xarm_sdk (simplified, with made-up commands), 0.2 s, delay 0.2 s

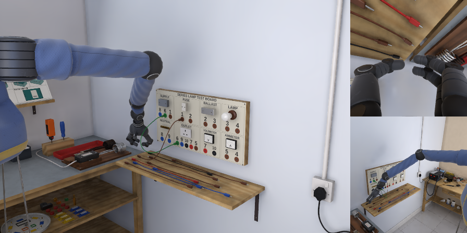R 1068 -198 901, 50 19 -85, -6 98 18, 18, tips 0 -20 159, 15 19 160, -15 20 160. Base. Camera -831 -1059 1577, 92 31 -24, 32 -95 -1
arm.set_servo_cartesian([1068.1, -197.7, 901.1, 168.0, 30.0, 177.5])
arm.set_gripper_position(98)
arm.move_thumb(0.0, -20.4, 158.7)
arm.move_index(15.2, 19.5, 160.0)
arm.move_middle(-15.2, 19.8, 160.0)
base.move(0.0, 0.0, 0.0)

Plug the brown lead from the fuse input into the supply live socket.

arm.set_servo_cartesian([1067.4, -198.4, 859.2, 167.1, 29.5, 171.2])
arm.set_gripper_position(97)
arm.move_index(15.2, 18.9, 160.2)
arm.move_middle(-15.2, 19.5, 159.9)
base.move(0.1, 0.0, 0.0)
